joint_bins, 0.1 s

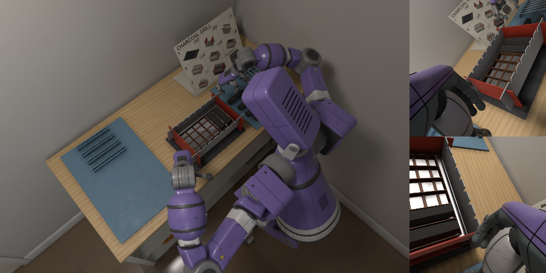R joints 116 48 -76 108 86 -82 21, 488 -130 180, -21 -16 -96, 74 61 -26, 41, tips 15 19 124, 23 75 125, 7 75 125, -10 40 66. L joints 124 104 -67 137 111 -75 2, 318 292 252, 0 0 -100, -82 57 0, 28, tips 15 -25 125, 23 -68 126, 6 -68 126, -10 -40 66. Torso joints 423. Base. Camera 18 505 1222, 32 -33 -89, -69 -72 1

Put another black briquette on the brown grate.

129 129 127 126 127 123 138 110 128 128 128 128 128 128 128 128 128 128 128 128 128 128 128 128 128 128 128 74 128 128 128 128 128 128 128 128 128 128 128 128 128 128 128 128
